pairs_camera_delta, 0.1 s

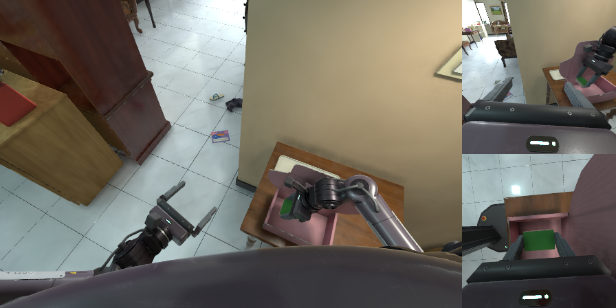R 201 190 744, -29 40 87, 42 -76 49, 62. L -99 126 601, 57 -52 63, 78 57 -24, 110. Base. Camera 1622, 0 -54 -84

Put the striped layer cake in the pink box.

R: position x=+0 y=+10 z=+15 grip=-1 | L: position x=+0 y=+0 z=+0 | base forward=+0 left=+0 turn_left=+0.0
